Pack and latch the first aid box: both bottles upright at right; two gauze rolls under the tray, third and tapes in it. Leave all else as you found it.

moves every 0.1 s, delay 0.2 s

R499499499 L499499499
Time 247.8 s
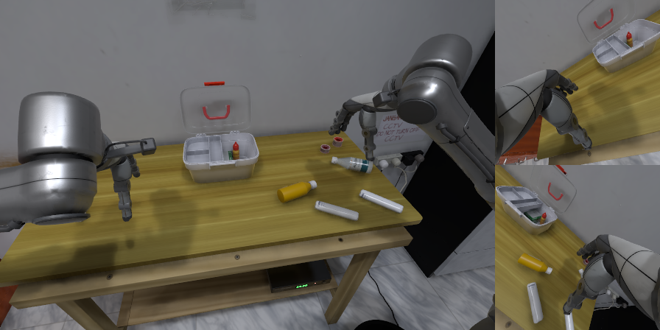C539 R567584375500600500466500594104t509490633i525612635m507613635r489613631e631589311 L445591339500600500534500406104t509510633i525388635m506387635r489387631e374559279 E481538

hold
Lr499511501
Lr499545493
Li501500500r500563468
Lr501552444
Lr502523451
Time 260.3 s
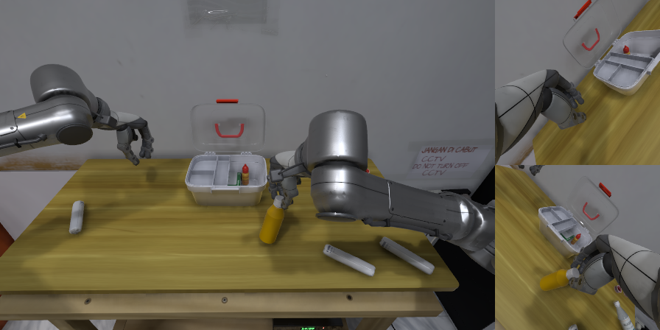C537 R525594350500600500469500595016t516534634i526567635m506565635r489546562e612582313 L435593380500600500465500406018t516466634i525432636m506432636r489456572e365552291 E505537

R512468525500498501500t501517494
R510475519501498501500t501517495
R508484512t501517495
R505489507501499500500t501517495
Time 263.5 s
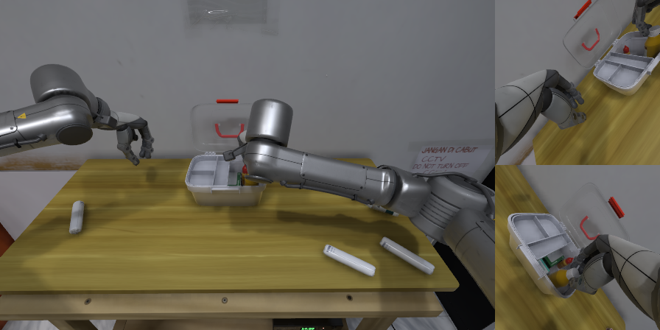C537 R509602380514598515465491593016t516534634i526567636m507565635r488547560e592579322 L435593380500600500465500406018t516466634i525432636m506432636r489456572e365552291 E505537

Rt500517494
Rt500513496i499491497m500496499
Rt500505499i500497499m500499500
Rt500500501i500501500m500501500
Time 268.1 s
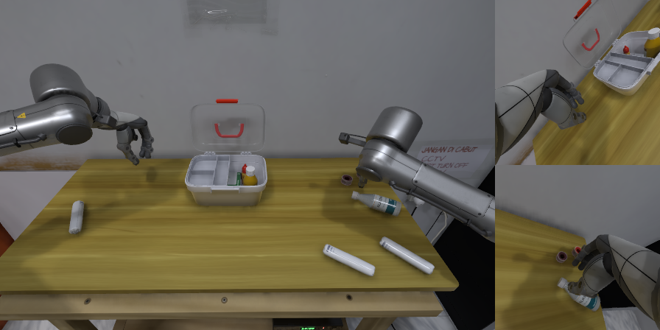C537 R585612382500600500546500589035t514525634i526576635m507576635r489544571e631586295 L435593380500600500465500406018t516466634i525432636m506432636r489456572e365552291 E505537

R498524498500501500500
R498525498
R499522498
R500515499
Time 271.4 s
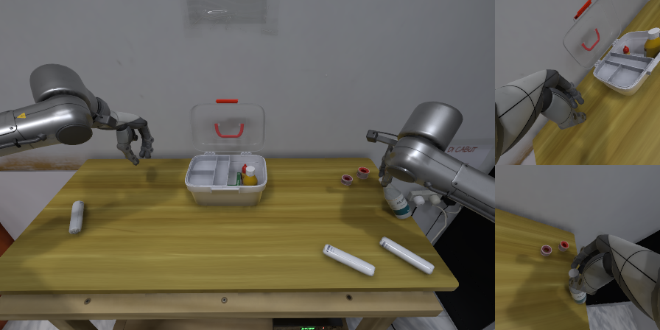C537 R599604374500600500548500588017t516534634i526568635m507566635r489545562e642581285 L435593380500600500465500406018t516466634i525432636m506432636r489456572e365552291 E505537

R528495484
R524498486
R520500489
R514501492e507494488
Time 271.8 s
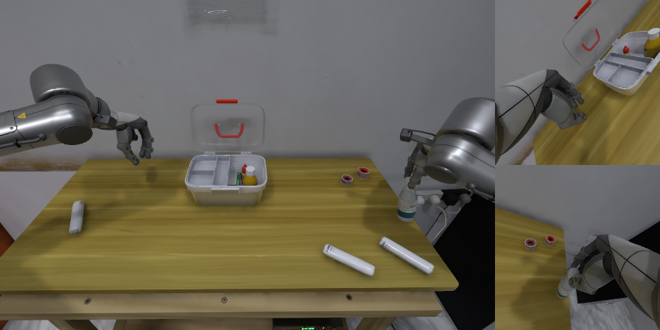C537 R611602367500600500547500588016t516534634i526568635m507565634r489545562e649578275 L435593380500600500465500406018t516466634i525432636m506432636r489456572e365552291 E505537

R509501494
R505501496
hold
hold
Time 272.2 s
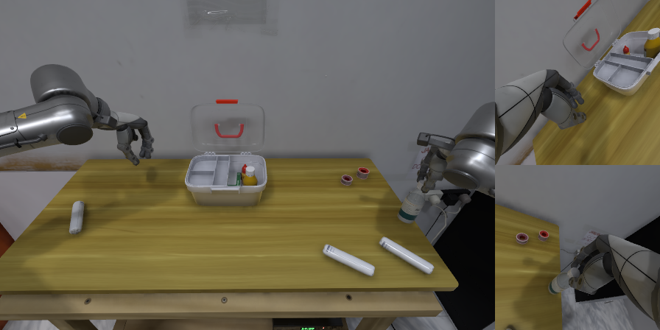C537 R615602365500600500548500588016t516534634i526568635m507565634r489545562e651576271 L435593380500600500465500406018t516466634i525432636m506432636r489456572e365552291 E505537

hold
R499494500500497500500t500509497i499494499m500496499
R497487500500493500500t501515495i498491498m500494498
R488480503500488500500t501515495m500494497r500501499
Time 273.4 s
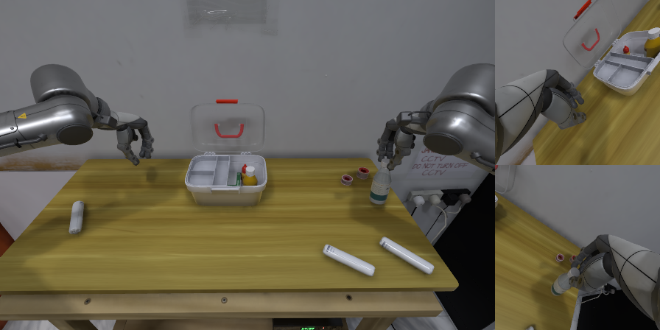C537 R586589373501600499498501600014t516536634i526568636m506564634r489547560e642572287 L435593380500600500465500406018t516466634i525432636m506432636r489456572e365552291 E505537

R453488511501482501500t500515495
R453488512501482501500t500514495
R453489512500481501500t500514495
R453489512500481501500t500514495
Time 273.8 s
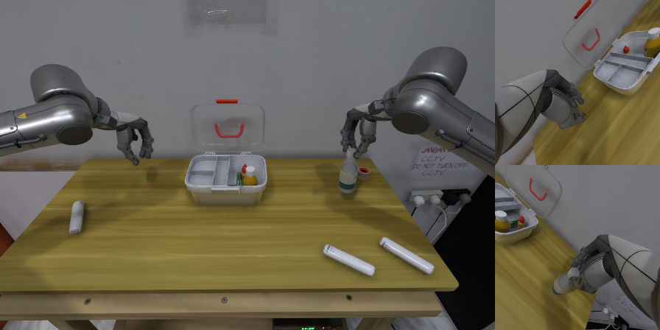C537 R565584378501600499470501595014t516536634i526568636m506564634r489547560e632571300 L435593380500600500465500406018t516466634i525432636m506432636r489456572e365552291 E505537

R453489511501482501500t499514496
R454488511501482501500t499514496
R457489511501481500500t499514496
R463491509501482500500t499515495
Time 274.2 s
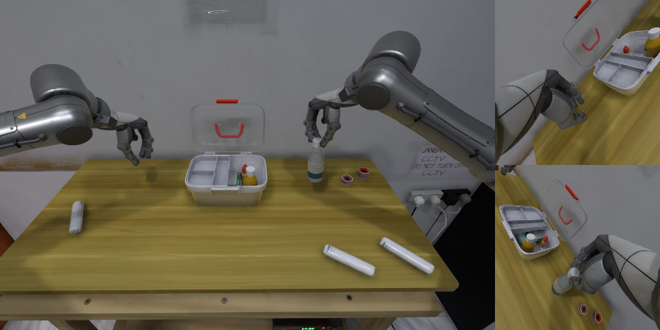C537 R544580384500600499444501583014t516535634i526568635m506563634r489547560e619568312 L435593380500600500465500406018t516466634i525432636m506432636r489456572e365552291 E505537

R470492507500483501500t499515495
R480494504500487501500t499515495
R489496502501491501500t499515495
R496497500t499514495
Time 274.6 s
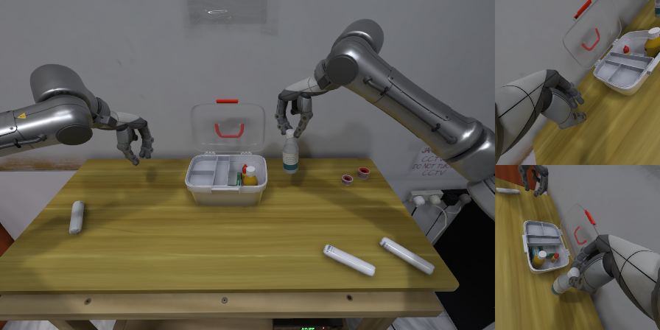C537 R531577387501600499427501568014t516536634i526568635m506563634r489547560e610565317 L435593380500600500465500406018t516466634i525432636m506432636r489456572e365552291 E505537

Rt499514495
Rt499514496
Rt499514496
R501499499t498514496
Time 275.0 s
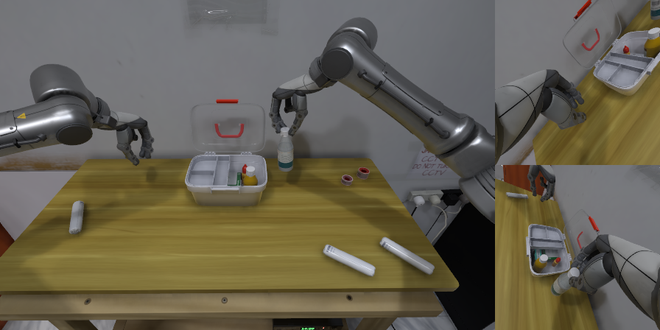C537 R529577388500600500423500564014t516536634i526568635m506563634r489547560e607565319 L435593380500600500465500406018t516466634i525432636m506432636r489456572e365552291 E505537

Rt498515495
R500499499t498515495
R494499500499500501500t498515495
R486498502499500502500t498514496
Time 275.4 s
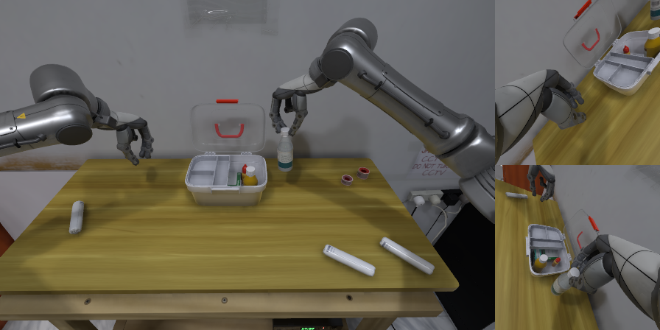C537 R529577388500600500423500564014t516535634i526568635m506563634r489547560e607565319 L435593380500600500465500406018t516466634i525432636m506432636r489456572e365552291 E505537

R475498506499500504500t498514496
R466499507498500505500t498514496
R467499507498500505500t498515495
R473502505499500504500t498515495
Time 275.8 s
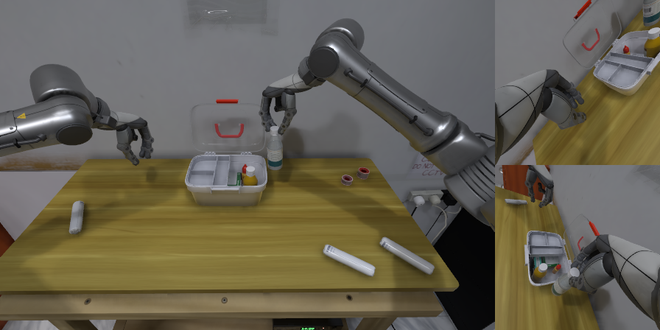C537 R518577390495600497423498564014t516535634i526567635m506563634r489547560e599565322 L435593380500600500465500406018t516466634i525432636m506432636r489456572e365552291 E505537

R482513503500500503500t498515495
R489525501t498514495
R495533500t497514495
R499534500t497514496e500519497
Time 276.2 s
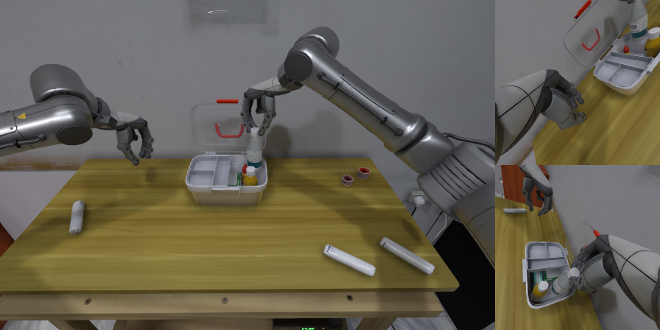C537 R509583392491600495423496564014t516535634i526568635m506563634r489547560e593569324 L435593380500600500465500406018t516466634i525432636m506432636r489456572e365552291 E505537

R500529499t497514496e502516496
R501521498t497514496
R501516498t497515495
R501514499t497514495
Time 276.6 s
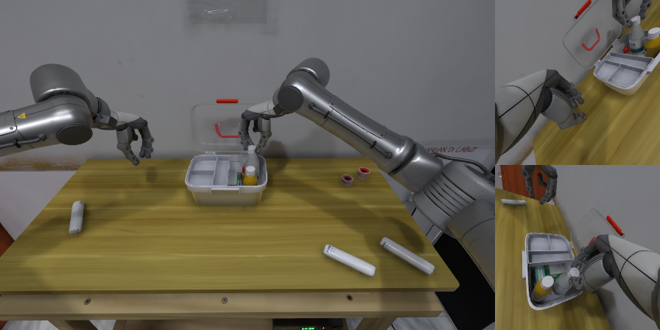C537 R509595392491599496423496564014t516535634i526567635m506563634r489547560e594576322 L435593380500600500465500406018t516466634i525432636m506432636r489456572e365552291 E505537

R501512499t497514495
R501509498t497514496
R501504498t497514496
Rt497514496
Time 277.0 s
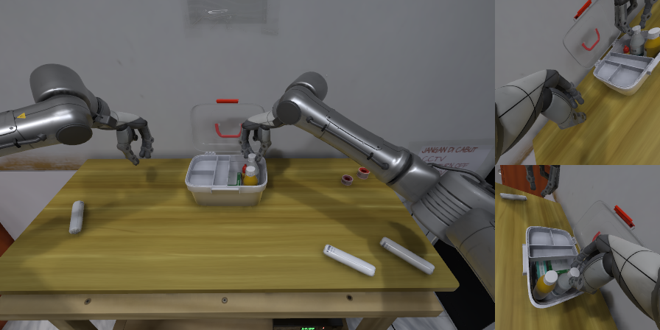C537 R509601392491599496423496564014t516535634i526567635m506563634r489547560e594579321 L435593380500600500465500406018t516466634i525432636m506432636r489456572e365552291 E505537

Rt497515495
Rt496515495
R501499499t496515495
Rt496514495
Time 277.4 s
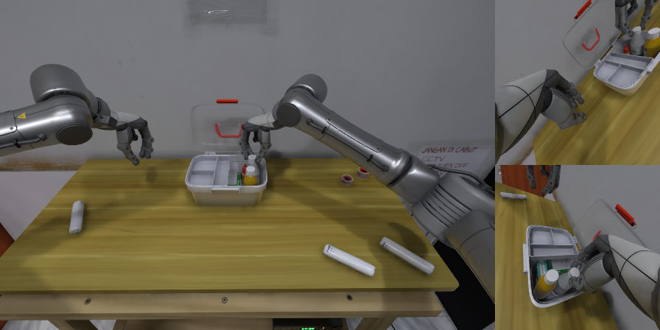C537 R509601392491599496423496564014t516535634i526567635m506563634r489547560e594579321 L435593380500600500465500406018t516466634i525432636m506432636r489456572e365552291 E505537

Rt496514495
Rt496514495
Rt496512496i499492497m500496498
Rt498505499i500497499m500498499
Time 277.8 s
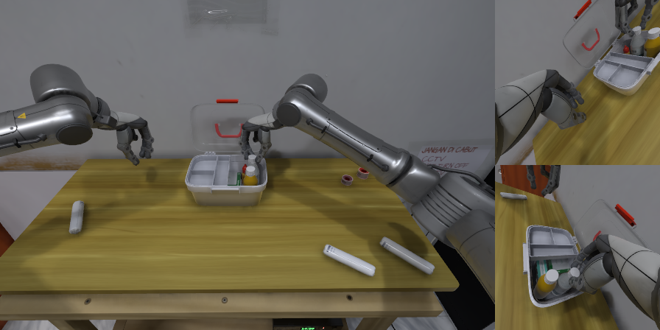C537 R509601392491599496423496564014t516535634i526567635m506563634r489547560e594579321 L435593380500600500465500406018t516466634i525432636m506432636r489456572e365552291 E505537

Rt500500501i500501500m500501500
Rt500499500
Ri500501500m500501500
Rt500500499i500501500m500501500
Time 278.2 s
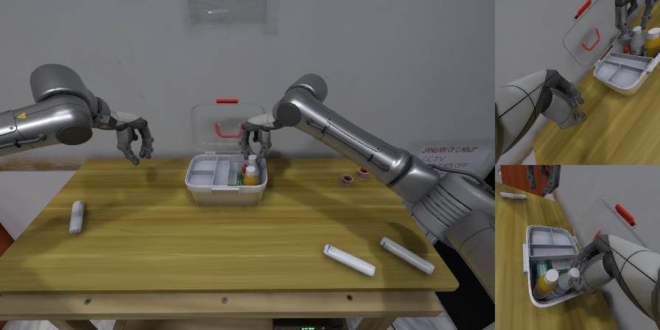C537 R509601392491600496423496564016t516533635i526568635m506564634r489547560e594579321 L435593380500600500465500406018t516466634i525432636m506432636r489456572e365552291 E505537

Rt500498499i500503500m500503500
Rt499494500i499506500m500509501r500499502
Rt499493500m500510501r500499505
Rt499496501i500503500m500506501r500499506
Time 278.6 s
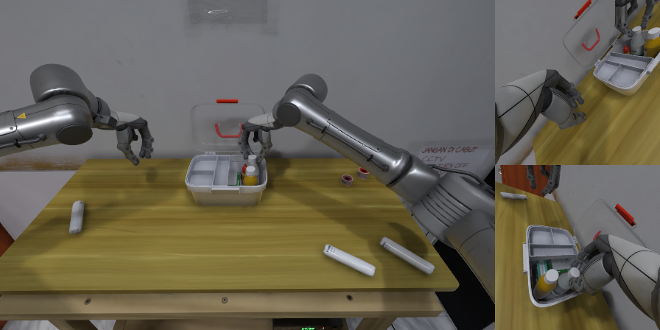C537 R509601392491600496423496564020t516532633i526571635m506566634r489547560e594579321 L435593380500600500465500406018t516466634i525432636m506432636r489456572e365552291 E505537

Rr500499506
Rr500499505
Rm501501500r500498504
Rr500499503
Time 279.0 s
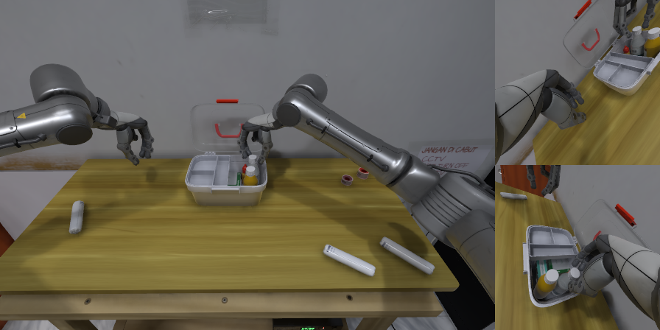C537 R509601392491600496423496564032t515527634i526575635m506574635r489545568e594579321 L435593380500600500465500406018t516466634i525432636m506432636r489456572e365552291 E505537

hold
hold
R501494499 L506500500500499500500
R501488499 L513501502500497500500
R503482496 L524503504500494500500
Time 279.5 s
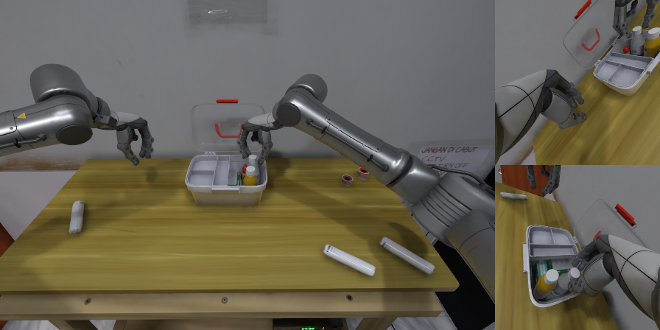C537 R509601392491600496423496564032t515527634i526575635m507575635r489544571e594579321 L435593380500600500465500406018t516466634i525432636m506432636r489456572e365552291 E505537

R506479493t500499500 L536505506500491500500
R513484486500496500500t500497500i500503500m500502500 L545506508501490500500
R519493479500492500500 L550507509501490500500
R521500476501487501500 L550507509500489501500
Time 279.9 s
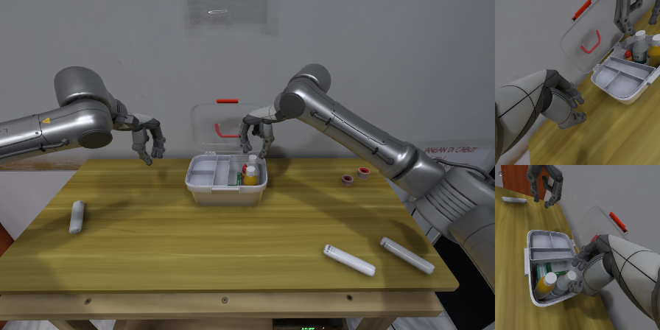C537 R510594390491600496423496563033t515526634i526575635m507575635r489544571e597576321 L447595382500600500475500403018t516466634i525432636m506432636r489456572e374558303 E505537

R521503476502483500500 L547507509500489501500
R521505476502482500500 L540506507501490500500
R520506476501481500500 L531504505501491500500e532506523
R520508475501480500500 L521502503501492500500
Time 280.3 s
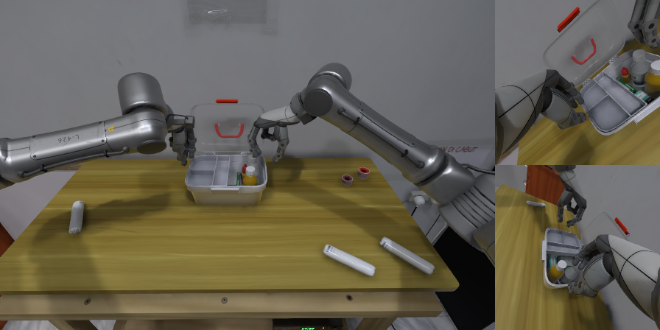C537 R518594382492600497413494549037t514524634i526578635m507577635r489544571e604577317 L465598386500600499489499401018t516466634i525432636m506432636r489456572e386564315 E505537

R520508476501481499500 L513501502501494500500
R520508476501481499500 L507501500
R519508476501480500500
R520509476501481500500 L500499499
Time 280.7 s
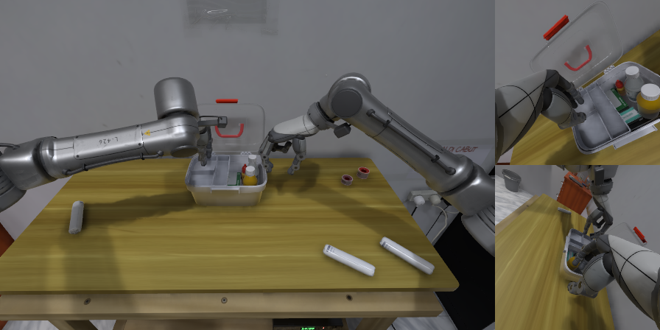C537 R527597372493600497403494523037t514524634i526578635m507577635r489544571e612580312 L475600389500600500501500400018t516466634i525432636m506432636r489456572e396566322 E505537

R520509476501481499500
R520509476500481499500
R520509477500480499500
R520509477501480499500
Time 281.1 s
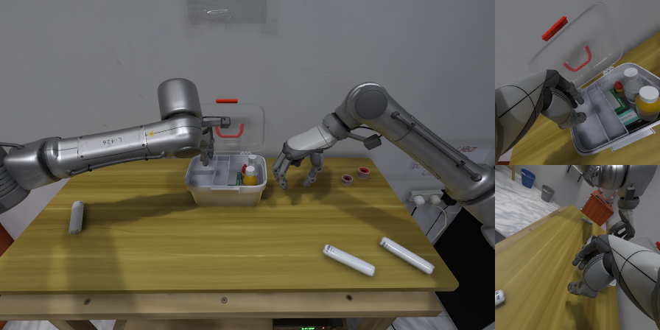C537 R536601361495600498401495491037t514524634i526578635m507577635r489544571e620582307 L476600389500600501502501400018t516466634i525432636m506432636r489456572e397566323 E505537

R519509476501481499500
R519509476500481499500
R520509477500481499500
R520509477500481499500
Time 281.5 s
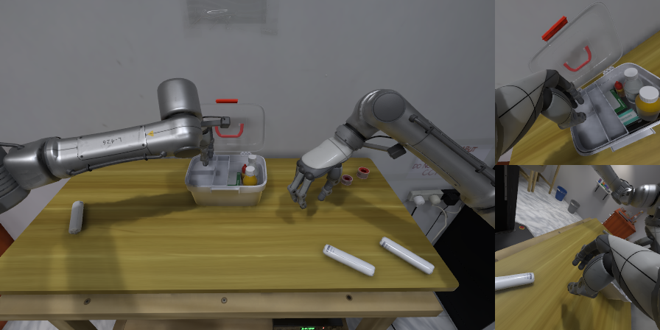C537 R545606351496600499407496463037t514524634i526578635m507577635r489544571e624584303 L475600389500600501502501400018t516466634i525432636m506432636r489456572e397566323 E505537

R519509476500480499500
R520508476501480499500e511492493
R520509476500481499500e514485492
R519508477500481499500e514481493
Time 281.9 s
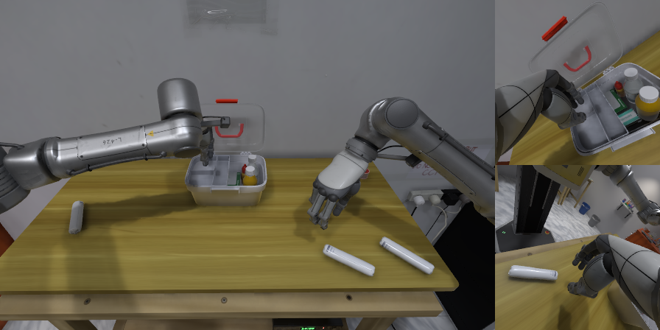C537 R552609343497600499419497441037t514524634i526578635m507577635r489544571e627585300 L475600389500600501502501400018t516466634i525432636m506432636r489456572e397566323 E505537

R518508478500482499500e511484494
R514506483500485499500e507490496
R509504488500490499500e503493499
R504501493499495499500e501495501
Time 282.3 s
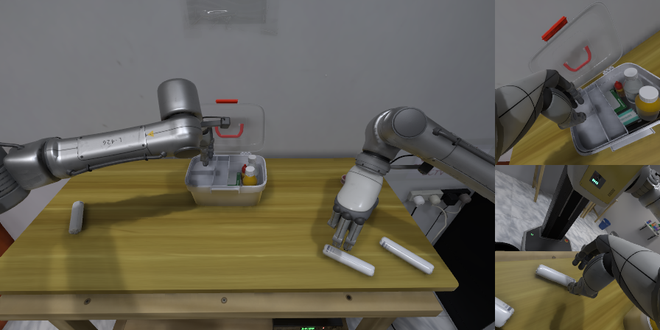C537 R561613333499600500439499421037t514524634i526578635m507577635r489544571e634578296 L475600389500600501502501400018t516466634i525432636m506432636r489456572e397566323 E505537

R501500497
R500499500500500500500
hold
R500499499
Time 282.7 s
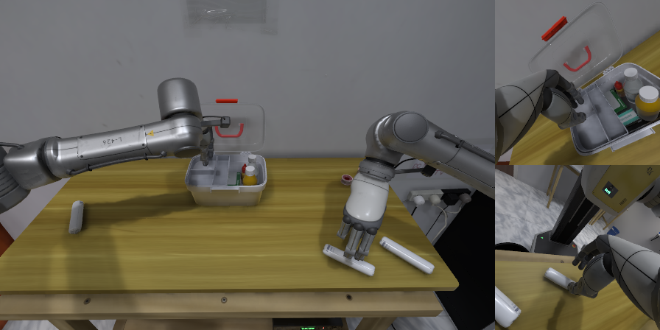C537 R563614330500600499447499415037t514524634i526578635m507577635r489544571e635575295 L475600389500600501502501400018t516466634i525432636m506432636r489456572e397566323 E505537

hold
hold
R499499499 L498499499
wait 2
R499500499
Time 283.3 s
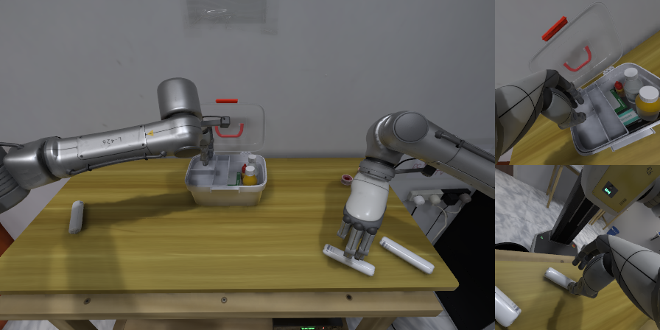C537 R563614330500600500447499415037t514524634i526578635m507577635r489544571e635575295 L475600389500600501502501400018t516466634i525432636m506432636r489456572e396566323 E505537

hold
R500501499 L500502499
R499505499500499500500 L500508500499501500500
R498512498 L500515500
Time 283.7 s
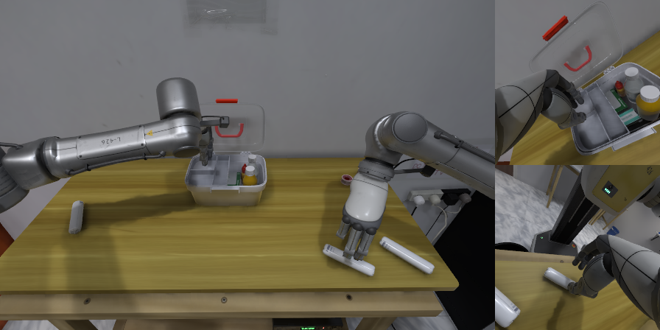C537 R563614330500600500447499415037t514524634i526578635m507577635r489544571e635575295 L475600389500600501502501400018t516466634i525432636m506432636r489456572e396566323 E505537

R497520498 L500521500
R497524498501500500500 L500522500
R499523499 L500516500
R500518499 L500510499
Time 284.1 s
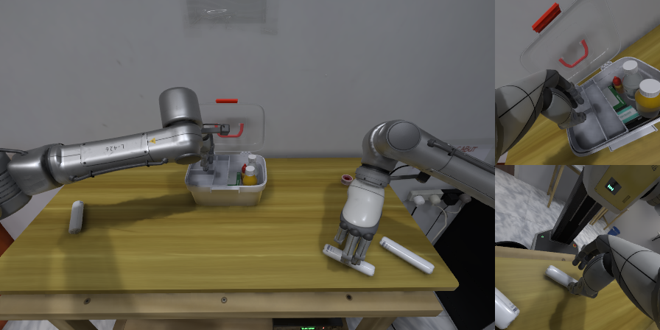C537 R562621330500600499447499415037t514524634i526578635m507577635r489544571e634580295 L475607389500600499501499400018t516466634i525432636m506432636r489456572e397571322 E505537

R500512498
R500507499
hold
R499500499
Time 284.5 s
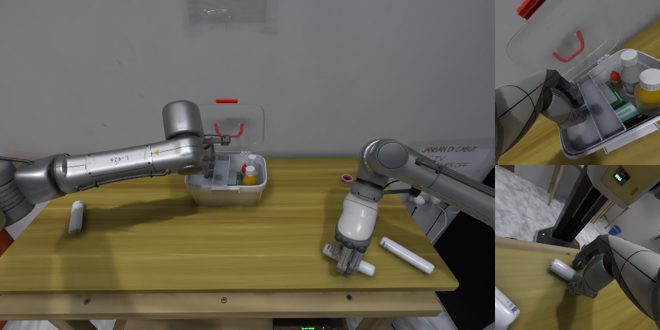C537 R562628330500600500447500415037t514524634i526578635m507577635r489544571e634584294 L475611389500600500501500400018t516466634i525432636m506432636r489456572e397572322 E505537

Rt500503500i500499500m500499500 Lt500499500i500502500m500501500
Rt501506500i500496500m500495500 Lt501495500i500506500m500505500
Rt501506500i500495500 Li500506500
Rt501506500i500495500m500495500 Lt501495500i500507499m500506499
